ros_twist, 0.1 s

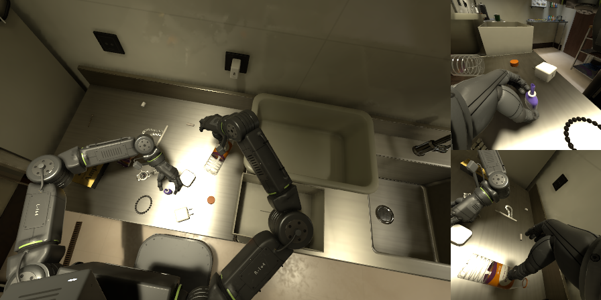R 569 -142 992, 0 0 -100, 50 86 0, 77, tips 13 -6 104, 17 84 106, 4 84 105, -10 85 102, -23 84 88. L 393 -1 820, -66 1 -75, 1 100 0, 44, tips 13 -11 105, 20 -67 105, 5 -67 105, -9 -34 56, -18 -33 47. Base. Camera 249 -210 1666, 38 2 -92, 16 -99 5

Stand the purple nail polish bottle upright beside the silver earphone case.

right_twist: {linear: {x: 0.000, y: 0.000, z: 0.000}, angular: {x: 0.00, y: 0.00, z: 0.00}}
right_gripper: {position: 0.078}
right_thumb: {thumb_x: 0.000, thumb_y: 0.000, thumb_z: 0.000}
right_index: {index_x: 0.000, index_y: 0.000, index_z: 0.000}
right_middle: {middle_x: 0.000, middle_y: 0.000, middle_z: 0.000}
right_ring: {ring_x: 0.000, ring_y: 0.000, ring_z: 0.000}
right_little: {little_x: 0.000, little_y: 0.000, little_z: 0.000}
left_twist: {linear: {x: 0.000, y: 0.000, z: 0.000}, angular: {x: 0.00, y: 0.00, z: 0.00}}
left_gripper: {position: 0.044}
left_thumb: {thumb_x: 0.000, thumb_y: 0.000, thumb_z: 0.000}
left_index: {index_x: 0.000, index_y: 0.000, index_z: 0.000}
left_middle: {middle_x: 0.000, middle_y: 0.000, middle_z: 0.000}
left_ring: {ring_x: 0.000, ring_y: 0.000, ring_z: 0.000}
left_little: {little_x: -0.001, little_y: 0.000, little_z: 0.010}
cmd_vel: {linear: {x: 0.000, y: 0.000}, angular: {z: 0.00}}
